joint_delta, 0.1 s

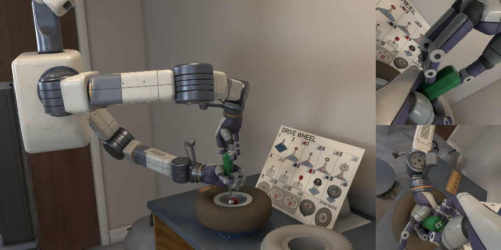R joints 94 29 -105 86 107 -64 -44, 553 -99 1107, 3 -33 -94, -9 94 -34, 24, tips 16 27 124, 21 69 125, 4 65 124, -12 61 122, -28 64 109. L joints 31 12 -67 81 119 19 7, 569 -157 1052, 23 -97 -3, -97 -23 6, 11, tips 15 -7 124, 20 -32 83, 6 -34 82, -9 -30 79, -18 -32 71. Torso joints 880. Base. Camera 86 -1429 1562, 24 94 -24, 96 -26 -6

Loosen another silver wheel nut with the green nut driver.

R482472526459536403192485t500511497i499488497m500497499r500500500 L501500500500501500500499t503500500i500500500m500500500r500500499l500500500 B500500500
